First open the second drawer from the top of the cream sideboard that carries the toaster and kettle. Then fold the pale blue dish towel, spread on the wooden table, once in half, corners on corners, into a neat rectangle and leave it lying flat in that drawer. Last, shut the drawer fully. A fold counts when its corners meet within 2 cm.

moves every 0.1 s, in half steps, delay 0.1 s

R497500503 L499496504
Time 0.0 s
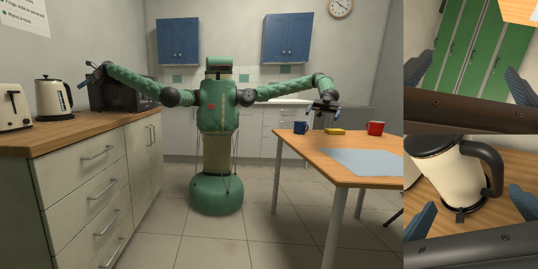C514 R312499540432556453445504583110e454511516 L643534475441539430579513440110e722485629

R497496503 L499492504
R497488503e507496498 L500486503e501496487
R499478501e507484498 L500474503e501486487
R500468503e508474500 L499464504e501476487
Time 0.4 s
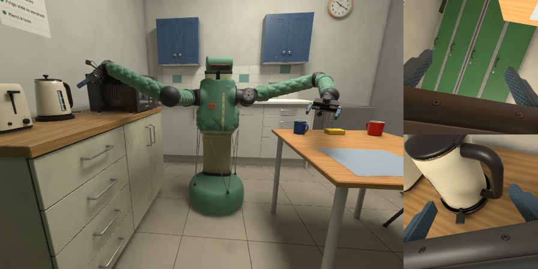C514 R312497540432556453445504583110e454510516 L643532475440539430579513440110e722484629

R499460504e507468498 L497456503e501468487
R497450503e506460500 L499448501e500460489
R497448503e506462500 L499446504e498462490
R497458503e506470500 L499454504e501470490
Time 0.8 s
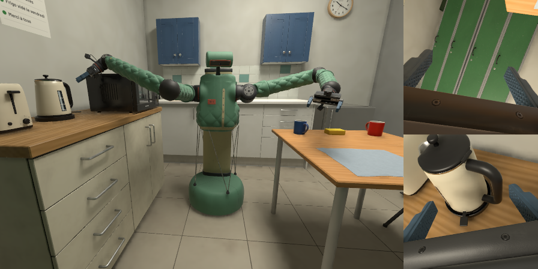C514 R312486540432556453445504583110e454499516 L642521475441539430579513440110e721473629

R499462501e507470498 L499460504e501470487
R499462501e508470500 L500462503e501470487
R499464501e507470498 L500462503e501472487
R497462503e507470498 L499458504e501470487
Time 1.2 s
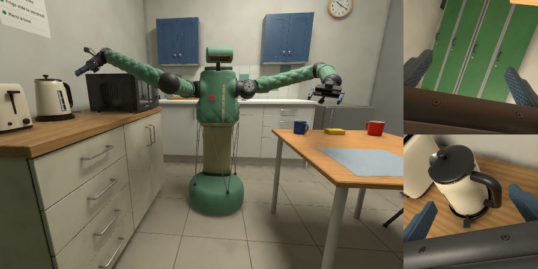C514 R312479540432556453445504583110e454493516 L643514475440539430579513440110e721467629

R497460503e507468498 L497456503e501468487
R497462503e507470498 L497458503e501470487
R497464503e507472498 L499462504e501472487
R499460501e507468498 L499458504e502468489
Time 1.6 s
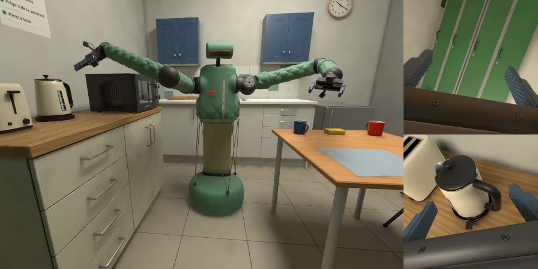C514 R312471540432556453445504583110e454485516 L642506475440539430579513440110e721459629

R497458503e507466498 L499456504e501466487
R497458503e507466498 L499454504e501466487
R497460503e507468498 L499456504e501468487
R497458503e508466500 L499454504e501468487
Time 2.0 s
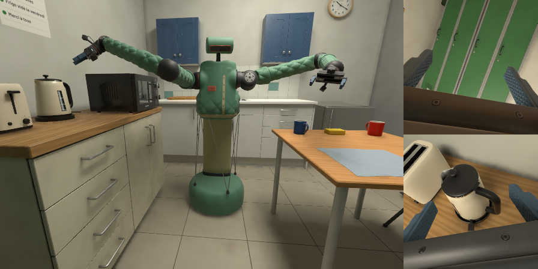C514 R312462540432556453445504583110e454476516 L642497475440539430579513440110e721450629

R497462503e510468498 L500458503e501470487
R500462503e510470498 L499460501e502470486
R500460503e507468498 L497458503e502468486
R497460503e507466498 L499456504e501466487
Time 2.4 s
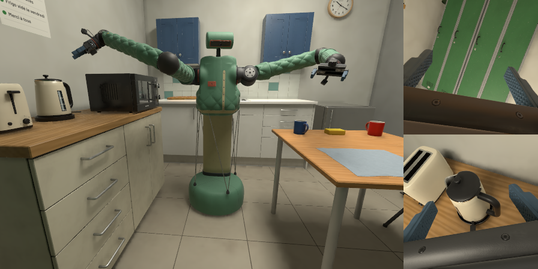C514 R312453540432556453445504583110e454467516 L642489475440539430579513440110e721441629

R496468504e507472498 L499464504e501470487
R497478503e510484498 L499476504e502484486
L499486504e502496486
hold
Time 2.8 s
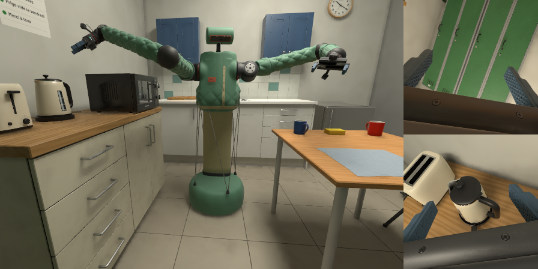C514 R312447540432556453445504583110e454460516 L643482475441539430579513440110e721434629

hold
hold
hold
R501506487502502513500
R507516469507502525500
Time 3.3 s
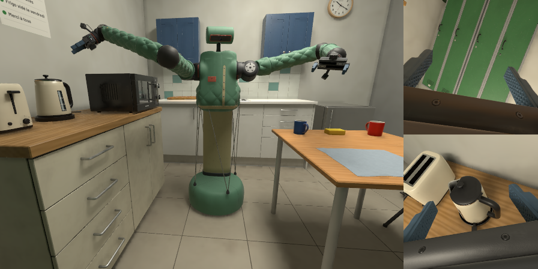C514 R312447540431555453445503584110e456462516 L643482475440539430579513440110e722433629

R512524451509504535500
R515526443509504541496
R517528440507504542500
R519526444507504542494
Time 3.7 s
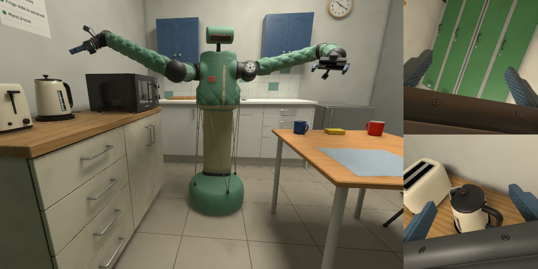C514 R315452530419540457448486584110e466481516 L643483475440539430579513440110e722433629

R520526445509502541500e563628528
R527528441507502542500 L497494506
R534528436507500542500
R542530433507498542495
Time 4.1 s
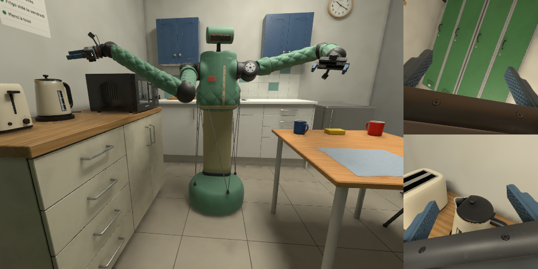C514 R320458517409516461458466584104e477509522 L642482475441539430579513440110e721433629

R552530431505496542500e551626563
R564530431503494541496
R579534429502490537500
R586534433500486533497e532616586
